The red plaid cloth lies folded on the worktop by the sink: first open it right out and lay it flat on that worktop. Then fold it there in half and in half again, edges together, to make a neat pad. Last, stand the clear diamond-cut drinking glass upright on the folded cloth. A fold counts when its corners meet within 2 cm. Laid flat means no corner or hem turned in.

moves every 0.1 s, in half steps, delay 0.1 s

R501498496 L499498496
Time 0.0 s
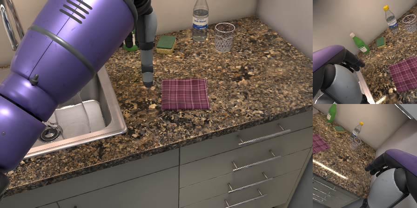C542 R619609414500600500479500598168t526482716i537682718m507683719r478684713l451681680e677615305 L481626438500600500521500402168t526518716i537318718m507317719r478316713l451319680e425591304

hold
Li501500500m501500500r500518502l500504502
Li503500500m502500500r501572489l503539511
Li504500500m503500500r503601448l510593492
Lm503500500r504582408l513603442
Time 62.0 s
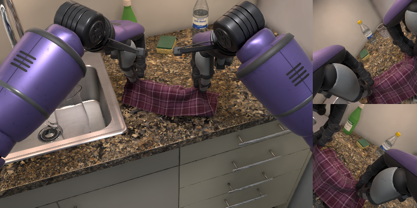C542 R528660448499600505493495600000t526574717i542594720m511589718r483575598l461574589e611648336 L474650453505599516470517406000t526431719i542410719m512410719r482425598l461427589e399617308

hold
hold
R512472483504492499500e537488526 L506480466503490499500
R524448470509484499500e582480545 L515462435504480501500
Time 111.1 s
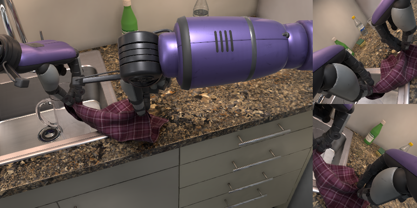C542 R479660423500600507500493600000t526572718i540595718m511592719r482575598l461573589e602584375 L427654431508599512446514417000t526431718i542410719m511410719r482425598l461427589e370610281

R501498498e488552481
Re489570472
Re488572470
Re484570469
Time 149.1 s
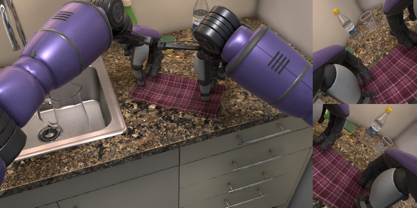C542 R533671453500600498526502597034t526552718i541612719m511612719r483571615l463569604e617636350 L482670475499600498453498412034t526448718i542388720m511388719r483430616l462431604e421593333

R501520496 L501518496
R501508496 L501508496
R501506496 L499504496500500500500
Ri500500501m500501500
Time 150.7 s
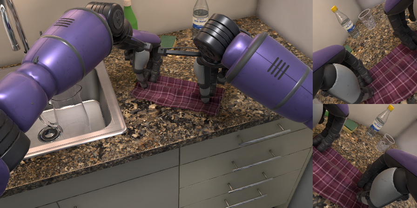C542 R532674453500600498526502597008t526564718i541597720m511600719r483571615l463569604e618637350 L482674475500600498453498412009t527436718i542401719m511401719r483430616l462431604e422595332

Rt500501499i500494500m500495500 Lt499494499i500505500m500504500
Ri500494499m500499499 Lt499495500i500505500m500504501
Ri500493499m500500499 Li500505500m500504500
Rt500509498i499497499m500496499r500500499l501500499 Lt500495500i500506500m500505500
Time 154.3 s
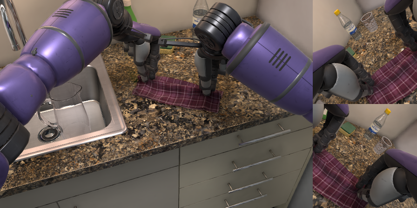C542 R533668454500600498526502597000t526571717i542591720m511592718r482575598l461573589e618635351 L482668476500600498453498412000t527431719i542410720m511410719r482425598l461427589e422592333

R506518506507500498500 L501518498505500498500
R504518506 L500518500505500498500e531506509
R504520501504500499500 L501516498e536502511
R503520499 L501516496e540502513
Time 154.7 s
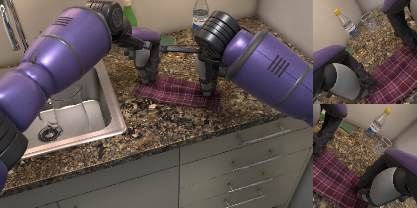C542 R534672456501600501526499597000t526571717i542591720m511592718r482575598l461573589e619636350 L482673476501600501453501412000t527431719i542410720m511410719r482425598l461427589e421595332

R501512496 L501510496
hold
hold
hold
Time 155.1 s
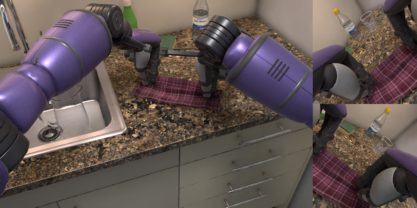C542 R534674456501600503526497596000t526571717i543591720m511592718r482575598l461573589e619637350 L483674477501600501453502412000t527431719i542411720m511410719r482425598l461427589e422596332

hold
R501506498 L501502498
R502506501t502510496i498495498m499498498r500500502l501499502 L502502501t501482494i498506498m500504497r500500502l501501502
R503506503498500499500t501495499i499508500m500510500r501495505 L504502501t500500497i500488501m500490499r500501503l500500505
R503506503t500481501i500521501m500518501r500497509l502495509 L504502501t499517499i500479500m500478501r500503510l502504511
R503504503t501477501i500523500m500520501r500497514l501497508 L503502503t499522500i500479500m500477500l501503507
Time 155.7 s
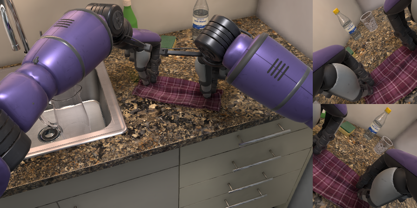C542 R534674457501600502526498596000t526571716i542592719m511595718r483573600l462572591e619637350 L483674477502600501452502412000t527430718i542408720m511408719r482426600l461427591e423595332

R503504503t500479501i499519500m500514501 L503500503t499521501i499481500m500484501r500501505l501501504
R502504505t500486500i499514499r500500507l500500503 L504500501499500502500t500514500i499486498m500492500r500500504l501500503
R501504504497500501500t500490501i500510500l501500503 L504500499t500510500i499489498m500498500l501500503
R501504503t500493501i501503500l501500503 L504500499i500496499r500500504l501500503
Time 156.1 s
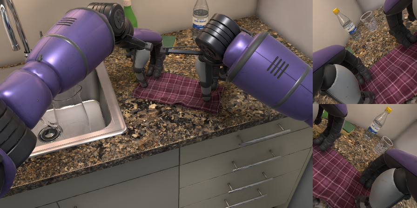C542 R535674458501600502526498596042t526548717i541617719m511615719r483570614l462569599e619636350 L484674479501600501452501412041t526451717i541384719m511384719r482428609l462430600e425594334

R502502501t500502501i500500501m500499500l501499503 L504498501t500502500i500496501r500501505l501501503
R501504503t501511499i500497500m500497499r500500496l501500499 L504500501500500500500t501492499i500501500m500502499r500501501l501501500
R501504503t501518497i500494499m500494498r500500495l501501496 L504500501t502484498i500505500m500505499r500500495l501500496
R502504505500500500500t501517496i500494498m500494498r500500495 L504498501t502480497i500508499m500507498r500500495
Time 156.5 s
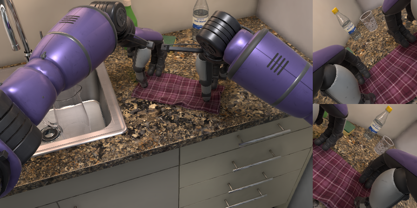C542 R535674459500600500526500597042t526548717i541619719m511614718r483571615l463568602e619636351 L484674480501600500452500412047t526454717i541378719m511385718r483429614l463431603e428594335

R502502505t501508498i500496499r500500495l501501496 L504498501r500500495l501499496
R501500503t500500501i500499501m500500501r500501495l501501496 L504498501499500502500t500494499i500504500r500499495l501499496
R502500501t500495502i500502501m500502501r500501495l501501496 L504496501t499501501i500501501m500500501r500499495l501499496
Rt500495502i500502501r500501495l500501496 Lt499505502i500499501r500499495l501499496
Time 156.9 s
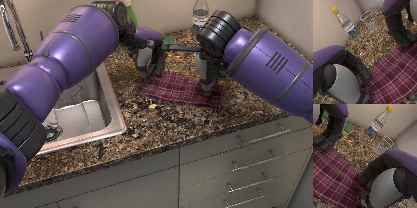C542 R535675461500600500526500597022t527562714i541612718m511609717r483571608l463570596e619635351 L485675481501600500452500412020t528435714i541386718m511392717r483429607l463430597e430593336

Rt500496501m500500501r499501495l500501496 Lt499505502r499499495l500499496
Rt499496501m500500501r499502497l500501499 Lt499504502m500500501l500499496
Rt499495501i501502501m500501501r499501501l500500502 Lt500503501r499498499l500499499
Rr500500504l501499504 Lt500503501r500499502l501501502
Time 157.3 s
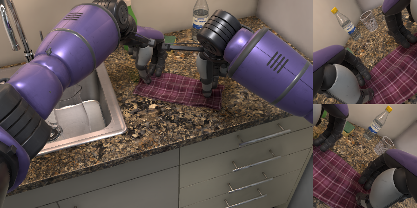C542 R535675461500600500526500597027t527558716i541614718m511609718r483572602l462572592e619635352 L485674481500600499452500412025t527440716i541386718m511391718r483428601l462428592e431592336

Rr500499505l501498505 Lr500500505l501501504
Rt500497501r500499504l501498504 Lr500501505l501502505
Rr500499504l501499504 Lr500501505l501501504
R499504497497500501500m500501501 Lt500502501i501499501m500499501
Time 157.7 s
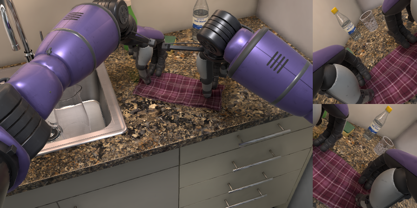C542 R535674461500600500526499596030t526555716i542614719m511610718r483571608l462570597e619635352 L485674481500600499452500412027t527442717i541386719m511392718r483428606l462430596e431592336

Rt500495501i500502501m500504501r500500503l501500503 L498500493497498501500t500506501i501497501m500496501r500500503l501501503
R501504498496500501500t500491501i500504501m500507501r500500504l500500503 Lt500512501i500495501m500491501r500500504l501502504
R501506498t500490501i500505501m500509501l500500503 L500502494497500501500t500514500i500494500m500488500r500502505l501502505
Ri500505500m500508500r500500503l500500503 Lt500511500i500494500m500490500r500500504l500500503
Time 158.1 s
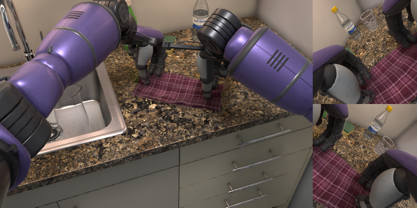C542 R535674461500600499526501596037t526551717i541615719m511613719r483571612l463569601e618634352 L485674481500600498453498412036t526448718i541384719m511388719r483429610l463431600e432592337

Ri500506500m500507500r500499502l501499502 Lm500492501r500500503l500499502
R501506498 Lt500502500i501495501m500494501
Rt500498500i501505501m501504501
R501502498i501505501 L499498496
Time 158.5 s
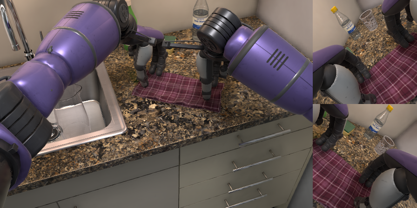C542 R535674461500600499526501596048t526545718i541618719m511620718r483570615l463568604e618634352 L485674481500600498453498412053t526458718i541379719m511378719r483429615l462431604e432592337

R501492498t500497500m501503502 L501488496i500497501
R501478498 L501476496
R501464498t500499500i500501501m500501501e488472521 L501460496i500499500m500500501
R501450498t500501500i500498500m499498499 L501446496i500502499m500503500
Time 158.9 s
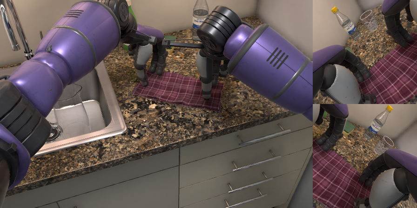C542 R535673461500600498526502596054t526543718i542623720m512623720r483570615l463568604e618634352 L485673481500600498453498412056t526458718i542376720m511375719r483429615l462431604e431591337

R501440498i500497500m499497499 L501436498
R499440497 L500436500
R499462497 L501460498i500501500
R499486497 L501484496
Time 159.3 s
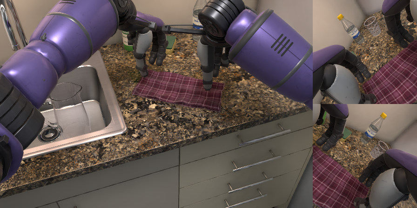C542 R535662461499600498526502596051t526544718i542621720m511621719r483570615l463568604e618630356 L485661481499600498453498412054t526458718i542378719m511378719r483429615l462431604e429587338

L501498496
hold
hold
hold
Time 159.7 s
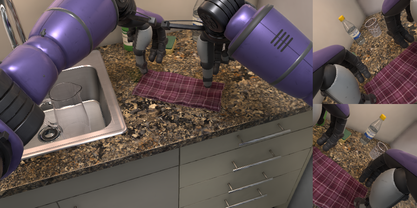C542 R535660461500600498526502596050t526544718i542620720m511620719r483570615l463568604e617629356 L485660481499600497453497412054t526458718i542379719m511378719r483429615l462431604e430586338

hold
L499496497
hold
hold
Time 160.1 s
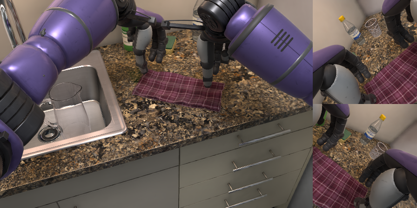C542 R535660461500600498526502596050t526544718i542620720m511620719r483570615l463568604e617629356 L485660481499600497453498412054t526458718i542379719m511378719r483429615l462431604e430586338

hold
R501498496500498500500 L500498494502502501500t500499500m500501500
R502504494500494500500 L493506485502512501500t500491500i500508500m500509500
R502512490500492500500 L487514472500522500500t500488500i500511500m500512500
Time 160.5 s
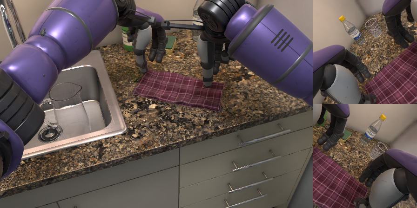C542 R535660461500600498526502597050t526544718i542620720m511620719r483570615l463568604e617629356 L485660481499600498452498412053t526458718i542379719m511378719r483429615l462431604e429586338

R502516488500490500500 L483516466501528498500t500488500i500512500m500512500
R500516487500488500500 L483518464499528497500t500498499i500501500m500501499
R502516488500488500500 L483518466499528497500t500493498i499503499m500504498r500500497l501500497
R502516490501490503500 L484518469498526499500t500501500i500501500m500501500r500500501l501500500
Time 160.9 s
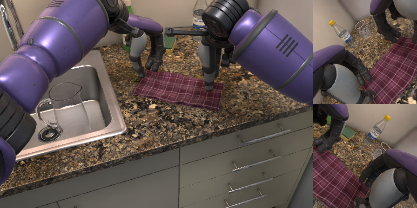C542 R535663459501600498518502598050t526544718i542620720m511620719r483570615l463568604e621632355 L482664476499600499436498423029t527445718i542390719m511391719r483429615l463431604e425590335

R503520492499492502500 L485522471498520499500t500495499i500504499m500504499r500500499l501500499
R503522492 L487526476496510499500t501490498i499506499m500505499r500500495l500499496e544490518
R501524496 L485526482496504499500t501485496i499507498m500507498l501499496
R499522497 L482520485i499506499m500506498r500500495l501499496
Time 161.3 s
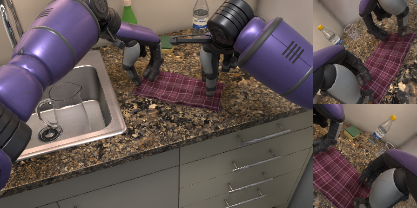C542 R536668458500600498512502599050t526544718i542620720m511620719r483570615l463568604e624634353 L479669470499600499425499433019t527440716i541394718m511394718r483429612l463431601e423593333

R501520496502500501500 L483514483t499508503i501496502m500497502r499500506l500501505
R499516496 L485510482t499506502i501497501m500498501r499500503l500501503
R501516496 L490506488t499510503i501496501m500495502r500500504l500501504
R501516498 L496506494m500497501r500500502l501500502
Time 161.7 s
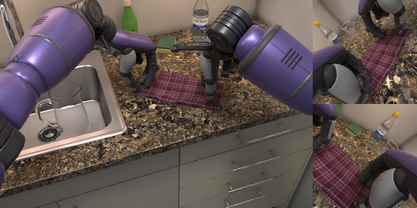C542 R536673458500600498512502599050t526544718i542620720m511620719r483570615l463568604e624636351 L475674467499600498425498434016t527438716i541395719m511396718r482430613l463431602e420595331

R501510498
L499502496t500502501i500499501m500498501
Lt500502501
hold
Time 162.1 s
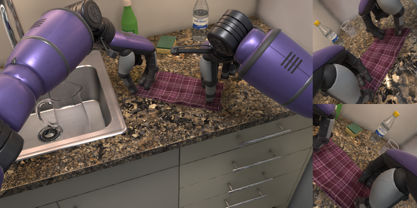C542 R536674458500600499512501599050t526544718i542620720m511620719r483570615l463568604e625637351 L475674467500600498425499434021t526442717i541395719m511395718r483430615l463431604e419596331

Lt500497500i500503500m500502501
R499506491496502499500 L499502497499502502500t500496500i500504500m500503501
R497506484496506499500i500501500 L501502498499506502500t500499500i501500500m500499500
R497506480498508499500e482492504 L501502496500508500500t501493498i500503499m500502499r500500499l500500499
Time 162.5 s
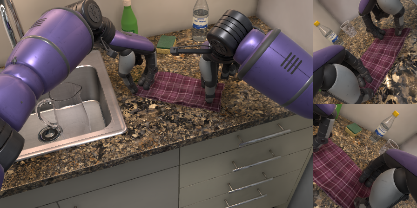C542 R535674457500600499514501599050t526544718i542621720m511620719r483570615l463568604e624637350 L475674467499600498424498435016t526439718i541397719m511397719r483430615l463431604e420595331

R497506478498508499500 L501502496500508500500t501487496i499505498m500505498r500500495l501500495
R499506480496508499500i499499500 L503502497500508500500t501486496i499507498m500507498
R499506480496508499500 L503500497501508503500i499504499m500504499r500500495l501499496
R499506480496508499500 L501498496501506503500t500498500r500499495l501499496
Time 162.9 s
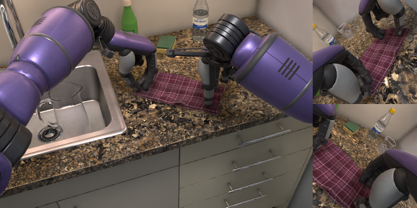C542 R535674454499600500520501598050t526544718i541621719m511620719r483570615l463568604e624638349 L476675467500600498420499440000t527426714i541403717m511402717r483430611l463431600e423594333

R497506480496506499500i500498499 L501498496500506500500r500499495l501499496
Rt500499500 L501498496500504500500t500502501i500500501m500499501r500499495l501499496
Ri500499500 Lt500504501i500499501r500499495l500499496
Lt500505501i501498501m500498501r499499495l500499496
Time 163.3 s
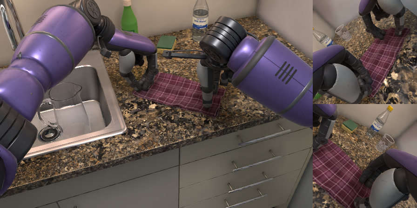C542 R534674451499600499523501597049t526544717i541619719m511620719r483570615l463568604e622639348 L476675468499600498418498443000t527427714i540404717m511403717r483429604l463429594e425593334

Lt500505502i501497501m500498501r499498497l500499497
Lt500504502r499498500l500499500
Lm500498501r500499503l501500503
R500506494498502499500m501500501 Lt500504501i501497501m500498501r500500503
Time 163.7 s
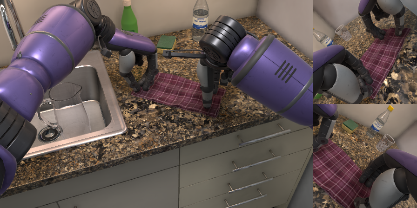C542 R534674451499600499523501597050t526544718i541619719m511620719r483570615l463568604e622639348 L476674468499600498418498443002t527431716i541403718m511402718r482427601l462428592e425593334

R497506484498508499500i501500501 L498500495500506500500t500510501i501491501m500492501r500501503l501501503
R494506475498512499500 L496500494500510500500t500519502i501483502m500484502r500504506l500501503
R492506469496512499500 L499496491500512500500t499522501i500482501m500481501r500505507l501504506
R493500472496510499500 L502490490502512501500t499519501i500483501m500484501r500503506l501503506
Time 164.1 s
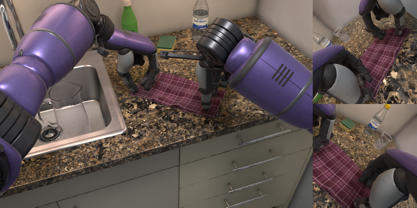C542 R533674448499600500529501596050t526544718i542620720m512620720r483570615l463568604e620640347 L475674467499600498415498447025t527443717i541392719m511391718r483431608l462430596e427592335

R497486480496506499500 L505476491502508501500t500511500i500487500m501488501r500500504l501502505
R498468489496500499500m499500500 L502460494499500502500t500503500i500490500m501492501l501500503
R499452496497486497500i499500499 L507444498501486503500t500499500i500497500m500497500r500498502l500499503
R501446498499472497500 L511436498502474501500i500503500m500503500r500498502
